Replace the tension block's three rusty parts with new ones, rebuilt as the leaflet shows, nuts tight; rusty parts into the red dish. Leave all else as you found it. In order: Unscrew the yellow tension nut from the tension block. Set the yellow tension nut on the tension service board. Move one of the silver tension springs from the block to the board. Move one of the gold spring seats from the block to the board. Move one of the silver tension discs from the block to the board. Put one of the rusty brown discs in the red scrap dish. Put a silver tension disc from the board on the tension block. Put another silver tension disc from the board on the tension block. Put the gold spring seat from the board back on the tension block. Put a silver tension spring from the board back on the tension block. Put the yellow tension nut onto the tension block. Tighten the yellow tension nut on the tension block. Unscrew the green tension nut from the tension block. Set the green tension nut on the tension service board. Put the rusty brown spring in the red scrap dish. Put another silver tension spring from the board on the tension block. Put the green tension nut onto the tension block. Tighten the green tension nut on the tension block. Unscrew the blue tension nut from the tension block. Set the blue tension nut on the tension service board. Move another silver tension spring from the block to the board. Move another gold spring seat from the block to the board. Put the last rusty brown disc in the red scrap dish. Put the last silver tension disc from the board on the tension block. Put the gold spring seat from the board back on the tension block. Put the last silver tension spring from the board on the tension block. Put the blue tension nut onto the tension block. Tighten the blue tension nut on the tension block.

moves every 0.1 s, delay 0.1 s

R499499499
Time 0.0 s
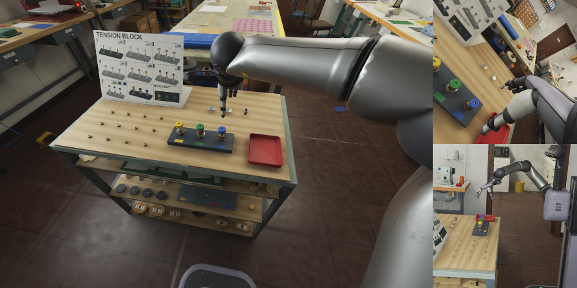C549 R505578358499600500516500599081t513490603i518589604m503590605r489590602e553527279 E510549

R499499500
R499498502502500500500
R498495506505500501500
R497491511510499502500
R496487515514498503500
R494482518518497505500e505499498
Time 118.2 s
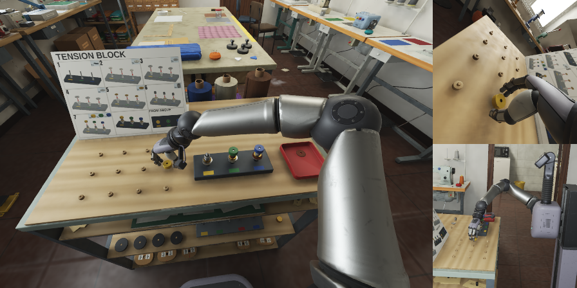C547 R459614334498600500403498525038t513514604i520565605m505565605r492534555e549547305 E493547

Rt500505500i500496500m500496500
R500500499i500490500m500490500
Rt500505500i500495500m500495500
Rt500504500i500495500m500494500
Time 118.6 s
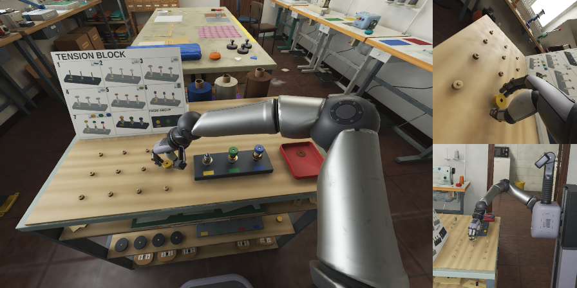C547 R459614334498600500403498525029t513518604i520559605m505559606r492534555e549547305 E493547

Rt500504500i500497500m500497500
Rt500504500
Rt500499500i499500500m500499500
Rt500505499i499498500m500497499
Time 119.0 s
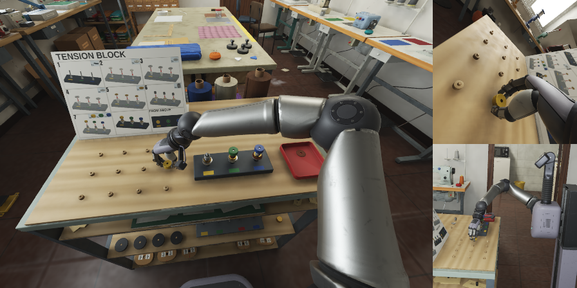C547 R459614334498600500403498525024t513520605i520556605m505557606r492534555e549547305 E493547

Rt501510498i499495499m500494498r500500498
Rt501514496i499493498m500493497
Rr500500497
Rt501514496i499492498m500492497
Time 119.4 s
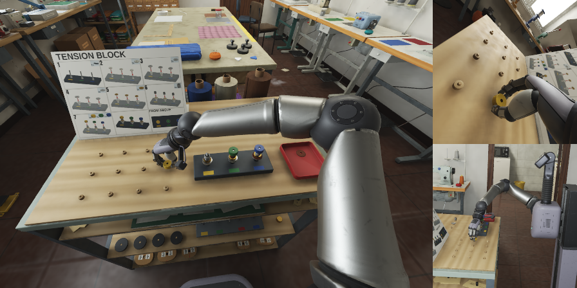C547 R459614334498600500403498525021t513522604i520555605m505555605r492534553e549547305 E493547

R499498500r500500498
R499496500r500500498
R499494499r500500498
R499492499
R500490499500499499500r500500498
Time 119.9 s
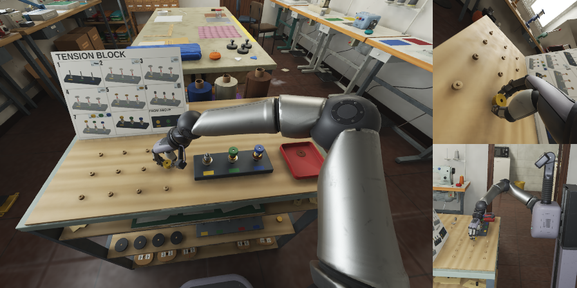C547 R459613334498600500403498525021t513522604i520555605m505555605r492534551e549546305 E493547

R504486499500496499500
R509481499500493500500
R519475499500488500500t500514497r500501498
R529470499500484500500
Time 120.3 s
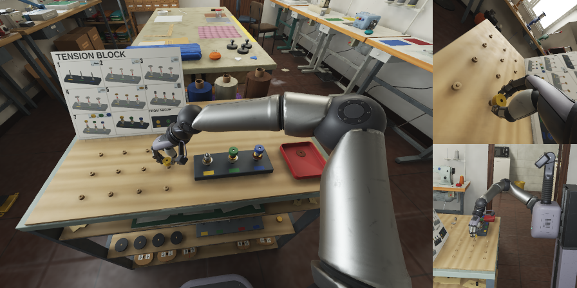C547 R461608334498600500402498520021t513522604i520555605m505555605r492534549e553547304 E493547

R538467498500481500500
R544467498500479500500
R546471497500479500500t501513496i499494498m500494498r500501499
R545476497500479500500t501511497i500495498e528514493
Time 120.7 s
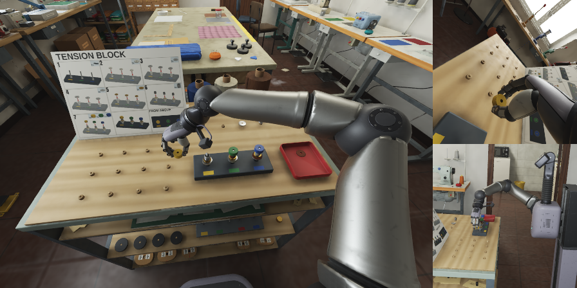C547 R474597334498600500400498498021t512522605i520555605m505555605r492535547e564551302 E493547

R542483498500479500500m500495499r500501500
R537491498500479499500i499495499r500501500
R528500499500479499500t501513497i499494499m500493498
R518507498499480499500t501514496
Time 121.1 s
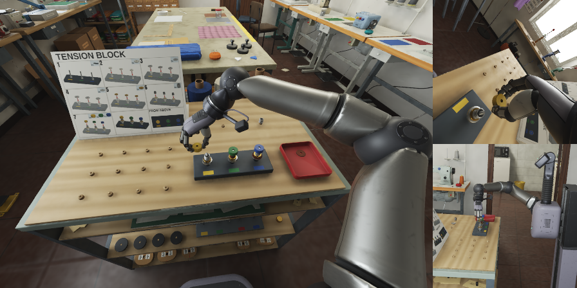C547 R488592333498600500404498474021t512522604i520555605m505555606r492536547e571555300 E493547

R509510499499484499500
R503509499500489499500t501512497
Rt501510498i499495499m500494498
R500502499t501509498
